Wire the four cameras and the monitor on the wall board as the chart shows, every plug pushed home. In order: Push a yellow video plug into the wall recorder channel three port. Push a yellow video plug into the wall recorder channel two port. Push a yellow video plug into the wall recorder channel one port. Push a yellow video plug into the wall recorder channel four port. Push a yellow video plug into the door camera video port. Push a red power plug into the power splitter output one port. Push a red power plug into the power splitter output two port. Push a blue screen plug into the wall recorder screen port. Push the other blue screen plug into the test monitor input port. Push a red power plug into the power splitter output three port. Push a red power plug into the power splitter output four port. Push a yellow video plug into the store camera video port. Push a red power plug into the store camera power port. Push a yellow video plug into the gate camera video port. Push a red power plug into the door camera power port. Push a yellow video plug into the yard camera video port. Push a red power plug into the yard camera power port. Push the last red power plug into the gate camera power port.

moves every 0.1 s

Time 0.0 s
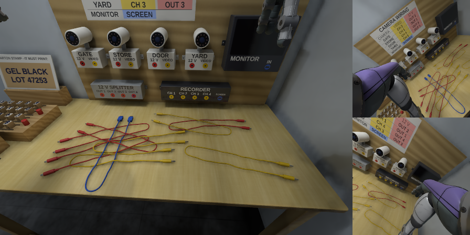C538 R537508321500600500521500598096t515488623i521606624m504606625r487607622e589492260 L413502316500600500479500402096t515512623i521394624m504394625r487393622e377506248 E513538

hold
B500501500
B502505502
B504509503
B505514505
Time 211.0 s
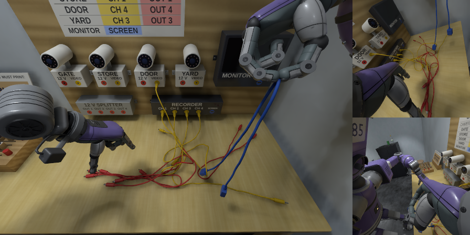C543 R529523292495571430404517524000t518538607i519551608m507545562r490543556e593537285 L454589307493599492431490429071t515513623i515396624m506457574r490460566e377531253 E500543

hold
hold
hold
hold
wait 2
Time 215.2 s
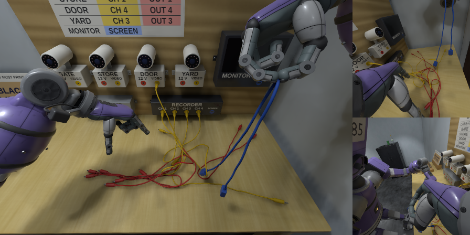C543 R529523292495571430404517524000t518538607i519551608m507545562r490543556e593537285 L464582318514597482420500440071t515513623i515396624m506457574r490460566e399574263 E500543

L522489501503508501500e511494519
L518491500503507502500e509494515
L514493500502506502500
L509495500501505501500
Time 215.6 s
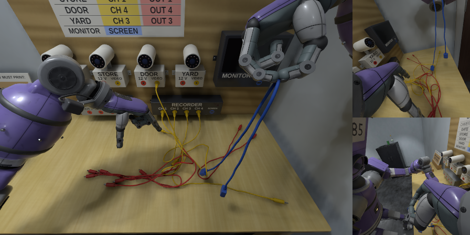C543 R529523292495571430404517524000t518538607i519551608m507545562r490543556e593537285 L472578318509598484414500449071t515513623i515396624m506457574r490460566e404572271 E500543

L506497500501503500500
L503498500
hold
hold
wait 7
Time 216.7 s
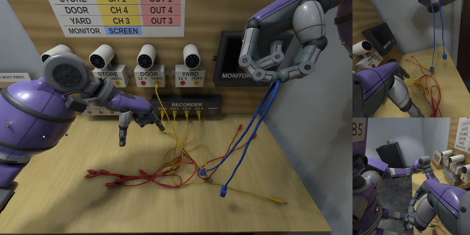C543 R529523292495571430404517524000t518538607i519551608m507545562r490543556e593537285 L474577318509598485413500451071t515513623i515396624m506457574r490460566e405571272 E500543

hold
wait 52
L505500500500504499500t500490502i500505501
L511500500499508499500t500484502i500510501
L518500499499512498500t500484501i500512500
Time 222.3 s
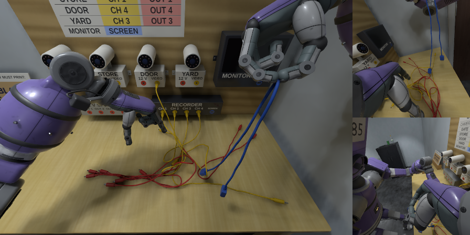C543 R529523292495571430404517524000t518538607i519551608m507545562r490543556e593537285 L477577318509598483409501459055t516501625i515405626m506457574r490460566e407572274 E500543

L522500500499515497500t499489500
L524500499498517497500t500490499i500508499
L526500499498517497500t500488500i500511500
L527502499499516497500t500487500i500513500
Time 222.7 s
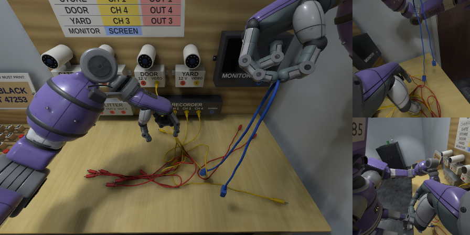C543 R529523292495571430404517524000t518538607i519551608m507545562r490543556e593537285 L486578318508597479402504480039t515489624i515415625m506457574r490460566e416571280 E500543

L528503500499514497500t500489500i500513500
L527506500499511498500t500491500i500512500
L525508499499508498500t500499500i500503500
L523509499500506498500t500497499i500505499m500500499r500500499
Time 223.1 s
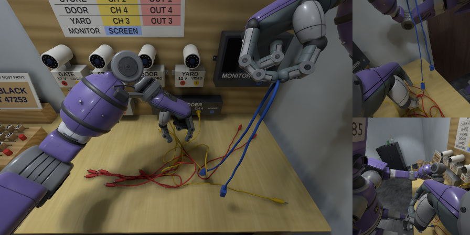C543 R529523292495571430404517524000t518538607i519551608m507545562r490543556e593537285 L499580317508597476400508499021t515479625i515428625m506457574r490460566e426571285 E500543

L522509500500504499500t499500500i500502500m500500501r501500500
L521510500500502500500t500496500i500504500r501500500
L520511499500501500500t500499500i500500501m500500501r500500501
L520512499t501492499i501507499m500500499r499500499
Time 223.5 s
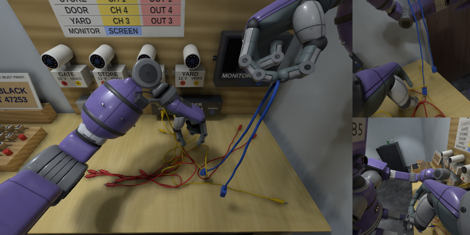C543 R529523292495571430404517524000t518538607i519551608m507545562r490543556e593537285 L509585317507597475400508502017t515476624i515431625m506457575r490460566e434572286 E500543

L519512500t500499500i500501500m500500499r499500500
L519512500t500495499i500505499
L519512499t499502501i499498501m500500501
L517511499
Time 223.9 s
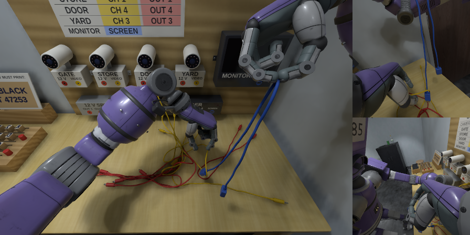C543 R529523292495571430404517524000t518538607i519551608m507545562r490543556e593537285 L517590317507597475400508502013t515473624i515434625m506457574r490460566e439574286 E500543

L514508500t500502501
L509505500i500499500
L504502500
hold
L500500500
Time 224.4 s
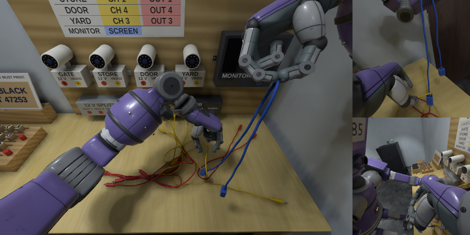C543 R529523292495571430404517524000t518538607i519551608m507545562r490543556e593537285 L520592317508597476400508502015t515474625i515432626m506457575r490460566e442575286 E500543

hold
hold
L500505499
L499510499
L499512498
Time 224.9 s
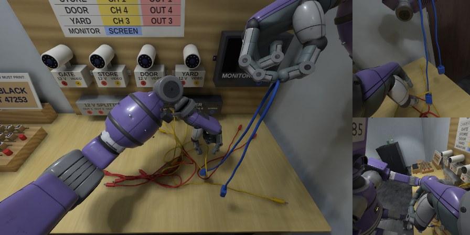C543 R529523292495571430404517524000t518538607i519551608m507545562r490543556e593537285 L520595317508597476400508502015t515474625i515432626m506457575r490460566e442576286 E500543

L500512498
L500512498
L500512498
L500511498500500499500
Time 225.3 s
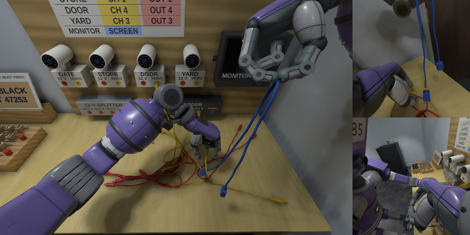C543 R529523292495571430404517524000t518538607i519551608m507545562r490543556e593537285 L520600316508597476400508502015t515474625i515432626m506457575r490460566e442578284 E500543

L500510499
L500506499
hold
L500500500
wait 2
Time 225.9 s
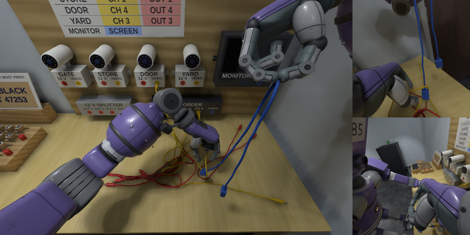C543 R529523292495571430404517524000t518538607i519551608m507545562r490543556e593537285 L520602316508597476400509502015t515474625i515432626m506457575r490460566e441579282 E500543

hold
Lt500494500i500506500
hold
Lt500494500i500506500
Lt500494500i501506500
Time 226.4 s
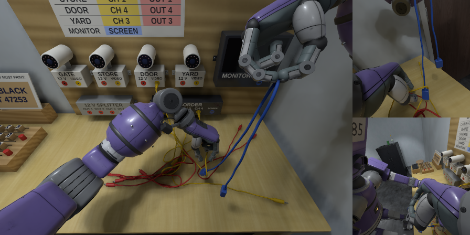C543 R529523292495571430404517524000t518538607i519551608m507545562r490543556e593537285 L520602316508597476400509502006t515468625i515438626m506457575r490460566e441579283 E500543

Lt500495500i501506500
Lt500495500i501506500
Lt500494500i500506500
Lt500494500i501506500
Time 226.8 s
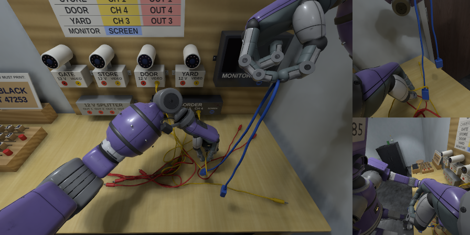C543 R529523292495571430404517524000t518538607i519551608m507545562r490543556e593537285 L520602316508597476400509502000t515462625i516445626m506457575r490460566e441579283 E500543

Lt500494500i501507499
Lt500492499i501508498
hold
Lt500495498i501506498
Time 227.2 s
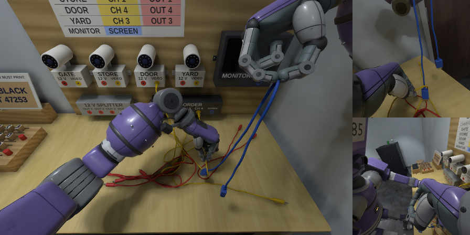C543 R529523292495571430404517524000t518538607i519551608m507545562r490543556e593537285 L520602316508597476400509502000t515460626i516447626m506457575r490460566e441579283 E500543

Lt501491497i502510497m500500498r500500499
Lt501486495i502514495m500500497r500500497
Lt501485495i502514495m500500497
Lm500500497r500500497
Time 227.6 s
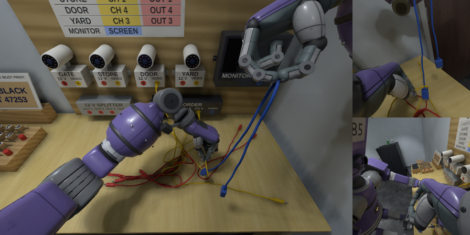C543 R529523292495571430404517524000t518538607i519551608m507545562r490543556e593537285 L520602316508597476400509502000t516459625i517449626m506457572r490460563e441579283 E500543

Lt501486495m500500497r500500497
Lm500500497
Lm500500497r500499497
Lm500500497r500499497
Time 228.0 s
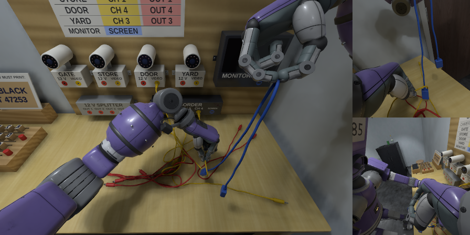C543 R529523292495571430404517524000t518538607i519551608m507545562r490543556e593537285 L520602316508597476400509502000t515459625i517449625m506457568r490459560e441579283 E500543

Lm500500497
L498500499m500500497r500499497
L493501498m500500497
L490502498m500499498r500499498
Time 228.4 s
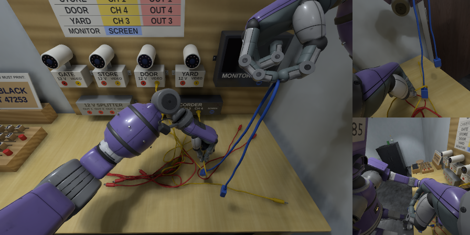C543 R529523292495571430404517524000t518538607i519551608m507545562r490543556e593537285 L518603315508597476400509502000t515459625i517449625m507457564r490458556e440580282 E500543

L489503498m500499498r500499499
L491505498m500499499
L494508499m500499499
L496511500
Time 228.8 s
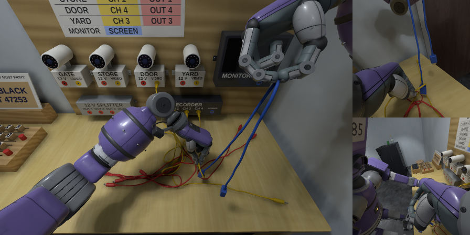C543 R529523292495571430404517524000t518538607i519551608m507545562r490543556e593537285 L515605315509597476400509502000t515459625i517449625m506455563r490457556e437581280 E500543

L498513500
L499513500
L500512500
L500512500
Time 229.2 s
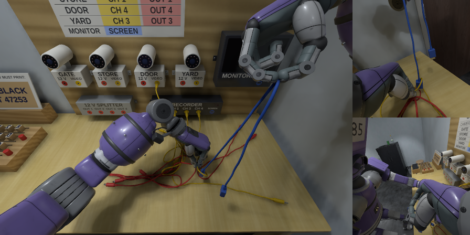C543 R529523292495571430404517524000t518538607i519551608m507545562r490543556e593537285 L515611315509597475400509502000t515459625i517449625m506455563r490457556e437583279 E500543

L500512500
L499509500
L500505500
hold
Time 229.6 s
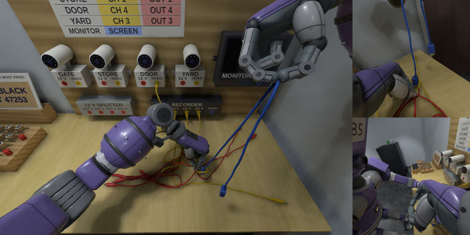C543 R529523292495571430404517524000t518538607i519551608m507545562r490543556e593537285 L514614315508597475400509502000t515459625i517449625m506455563r490457556e437584278 E500543

hold
hold
hold
hold
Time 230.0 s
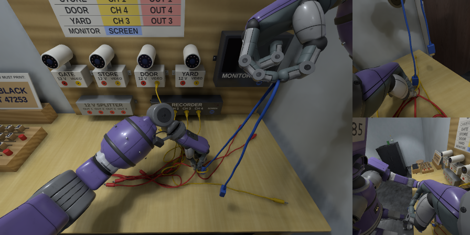C543 R529523292495571430404517524000t518538607i519551608m507545562r490543556e593537285 L515614315508597475400509502000t515459625i517449625m506455563r490457556e437584278 E500543

L500504500
L500508499
L500509499
L501509499
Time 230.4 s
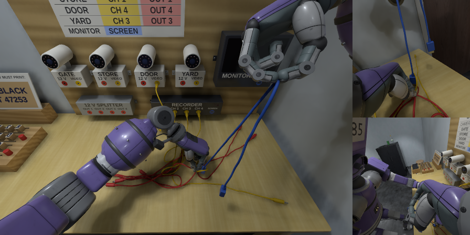C543 R529524292495571430404517524000t518538607i519551608m507545562r490543556e593537285 L515617314509597476400509502000t515459625i517449625m506455563r490457556e437585277 E500543

L501509499t501487496i502511496
Rt501508496i502492495 L500508499t501489496i502510496
Rt501509495i502491494 L500505500t501487496i502511496
R500497500t501510494i502490493 L500503500t500485495i502513495
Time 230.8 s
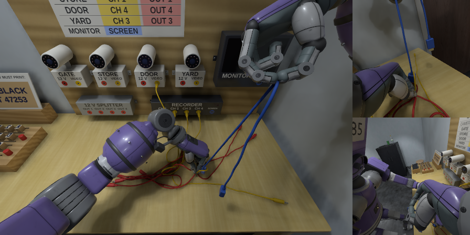C543 R529524292495571429404517524000t518538607i519551609m507545562r490543556e593537285 L515619314509597475400509502000t516460625i517450625m506455563r490457556e438586276 E500543

R499490501t501511493i502489492 Lt500483495i502513495
R498482501t502512492i503488491
R497477501t501513492
R497474501i502487490 Li502515494
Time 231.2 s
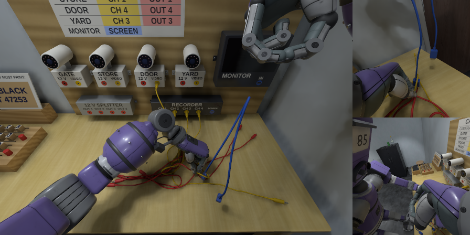C543 R528516293495571430404517524000t518541606i519550608m507545562r490543556e591533287 L515619314508597475400509502000t515461626i517448626m506455563r490457556e438586276 E500543

R497477502 Lt501483495i502514495
R497478502 L500500500t501485496i502512496
R497480502
R497484501i502490493 Lt501485495
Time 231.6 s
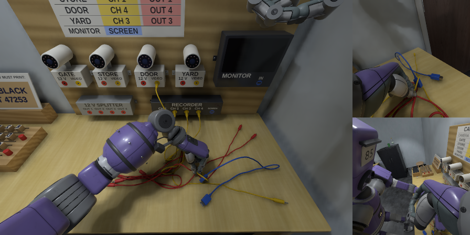C543 R526507294495571430404517524000t518541606i520550608m507545562r490543556e587526290 L515620314508597476400509502000t515460626i517447626m506455563r490457556e438586276 E500543

R498490500 Li501514495
R500495500t501509495i501492494m500501499r500501499
Rt501504498i501497497m500501498r500501498 Lt501486496i501512496m500500501
R500500500t500500499i500500499m500500499r500500499 Li502512496r500500501
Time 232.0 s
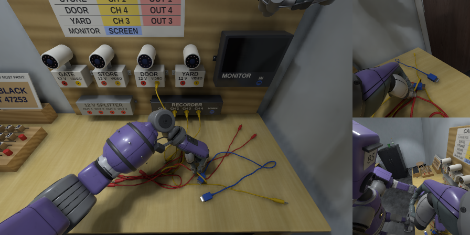C543 R526504294495571430404517524000t518541606i520551608m507546561r490544554e586524291 L515620314508597476400509502000t514461626i516448626m506455563r490457556e438586276 E500543

Rm500499503r500499502
Rm500499505r500498504
Rm500499505r500498504 L500499500i503513495
Rr500499503 L499496497t502485495
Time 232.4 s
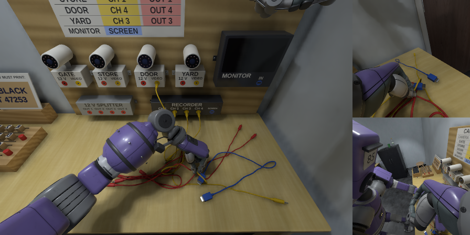C543 R526505294495571430404517524000t517540605i519551608m507544566r490542558e586524291 L515619314508597476400509502000t515460626i518447626m506455563r490457557e438586276 E500543

Rm500499502r500500502 L498493494i502514495m500500499r500500499
L498491491
Rm500500501r500500501 L498491490500499500500
L498493489500497500500t501485495i502515494
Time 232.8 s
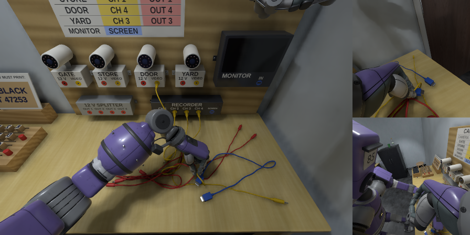C543 R526505294495571430404517524000t517540605i519551608m507544567r490542560e586524291 L514615310509597476400509500000t514460626i517447626m506455563r490457556e435586275 E500543

L497496487500495500500
L497497485500494500500t502484495
L496498484500493500500
L496499484500492500500t502483495i503517494
